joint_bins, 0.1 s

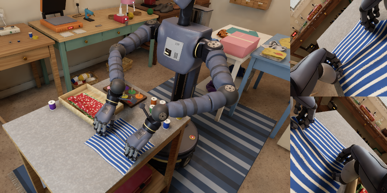R joints 79 -3 -89 51 53 -57 49, 688 90 795, 1 0 -100, 97 25 1, 37, tips 14 21 124, 21 71 125, 4 74 125, -12 71 122, -27 73 110. L joints 76 46 -85 77 65 -48 28, 683 266 793, 2 0 -100, -98 19 -2, 5, tips 16 -41 120, 21 -59 123, 4 -64 124, -13 -62 122, -28 -64 109. Torso joints 573. Base. Camera 1101 669 1525, -61 -53 -59, -69 72 7

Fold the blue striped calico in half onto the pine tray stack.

128 129 128 131 127 127 130 19 128 129 128 128 127 128 128 126 129 128 126 128 127 127 128 128 128 128 129 128 128 129 24 127 129 128 128 126 129 128 129 129 128 129 128 129 129 128 128 128 128 128
